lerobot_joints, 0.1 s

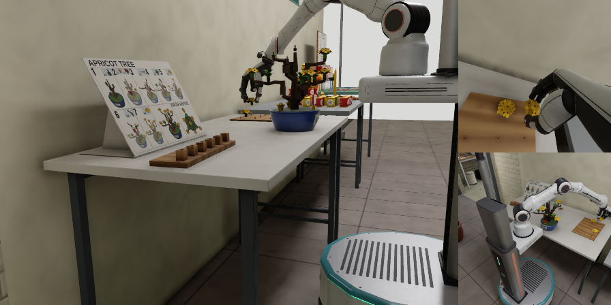R joints 36 57 65 22 30 -44, 756 -412 834, 2 7 -100, 94 -35 0, 44, tips 21 33 177, 34 97 178, 8 99 178, -14 58 83, -30 58 75. Torso joints 526. Base. Camera 70 1471 945, 39 -90 -19, -92 -39 -2
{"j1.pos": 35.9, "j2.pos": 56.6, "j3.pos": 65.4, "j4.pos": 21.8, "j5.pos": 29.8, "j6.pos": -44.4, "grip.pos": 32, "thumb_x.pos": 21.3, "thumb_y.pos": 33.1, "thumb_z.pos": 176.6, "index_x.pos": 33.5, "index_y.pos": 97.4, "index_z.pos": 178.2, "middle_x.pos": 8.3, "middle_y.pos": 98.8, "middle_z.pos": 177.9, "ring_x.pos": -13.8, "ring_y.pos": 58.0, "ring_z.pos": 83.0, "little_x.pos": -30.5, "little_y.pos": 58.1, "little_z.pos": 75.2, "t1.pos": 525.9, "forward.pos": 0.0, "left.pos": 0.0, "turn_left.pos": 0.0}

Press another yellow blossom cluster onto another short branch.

{"j1.pos": 34.0, "j2.pos": 47.3, "j3.pos": 75.5, "j4.pos": 15.7, "j5.pos": 26.9, "j6.pos": -32.8, "grip.pos": 21, "thumb_x.pos": 23.7, "thumb_y.pos": 60.8, "thumb_z.pos": 169.6, "index_x.pos": 31.8, "index_y.pos": 84.0, "index_z.pos": 175.1, "middle_x.pos": 8.3, "middle_y.pos": 84.8, "middle_z.pos": 172.9, "ring_x.pos": -14.3, "ring_y.pos": 59.4, "ring_z.pos": 80.6, "little_x.pos": -30.2, "little_y.pos": 58.9, "little_z.pos": 73.3, "t1.pos": 525.9, "forward.pos": 0.0, "left.pos": 0.0, "turn_left.pos": 0.0}
